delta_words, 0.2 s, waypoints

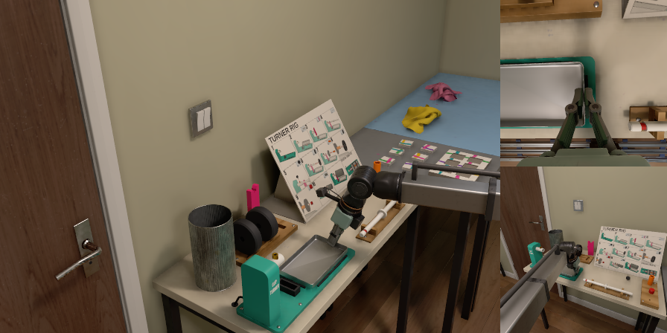R 199 880 1253, -30 93 20, 60 2 80, 2. Camera 915, -2 45 89, 100 5 0

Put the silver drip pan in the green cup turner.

R right 2 down 6 near 1 tipnear 1 tipright 1 close 2
